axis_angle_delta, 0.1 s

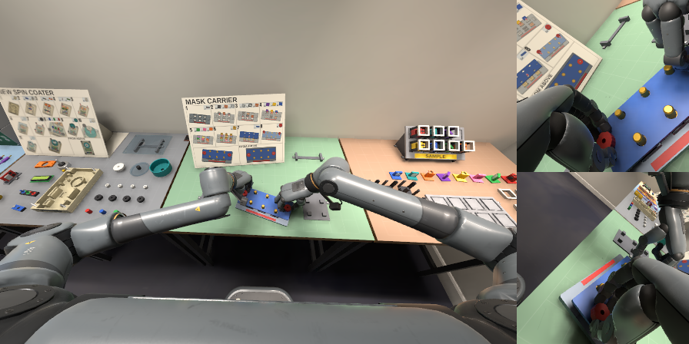R 420 -102 45, 0 0 -100, 2 100 0, 18, tips 16 31 123, 25 66 124, 6 65 124, -13 40 64. L 477 68 46, 0 1 -100, -90 44 1, 18, tips 17 -31 122, 25 -66 124, 6 -65 123, -13 -40 64. Base. Camera 125 2 619, 62 2 -78, 3 -100 0

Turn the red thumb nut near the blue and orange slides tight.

right position: -0.2 0.1 0.0; rotation: 0.00 0.00 -1.00 20.0; gripper: 0.3; thumb: 0.3 1.1 -0.3; index: -0.1 -0.7 -0.2; middle: 0.0 -0.5 -0.2; ring: 0.0 0.0 -0.2
left position: 0.1 0.1 0.1; rotation: -0.02 0.00 -1.00 20.5; gripper: 0.3; thumb: 0.1 -1.4 -0.4; index: -0.1 1.0 -0.3; middle: 0.0 0.7 -0.2; ring: 0.0 0.0 -0.3
base: 0.0 0.0 0.0
